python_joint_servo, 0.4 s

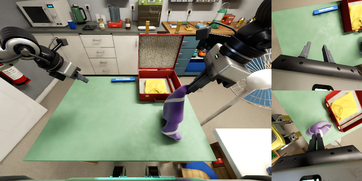R joints 85 66 -62 131 -74 94 -3, 326 -192 306, 9 25 -96, 94 -33 0, 5. L joints 75 71 -69 122 -101 76 25, 443 255 241, 39 -18 -90, -42 -91 0, 40. Torso joints 454. Base. Head 0 49. Camera 118 0 525, 66 0 -75, 0 -100 0
right.servo_j([1.491, 1.151, -1.073, 2.294, -1.288, 1.638, -0.050])
right.gripper.move(0.005)
left.servo_j([1.316, 1.236, -1.202, 2.122, -1.764, 1.324, 0.443])
left.gripper.move(0.040)
torso.move(0.454)
base.move(0.000, 0.000, 0.000)
head.move(-0.001, 0.849)

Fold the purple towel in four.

right.servo_j([1.634, 0.955, -0.997, 2.154, -1.161, 1.722, 0.015])
right.gripper.move(0.002)
left.servo_j([1.316, 1.236, -1.203, 2.122, -1.764, 1.323, 0.443])
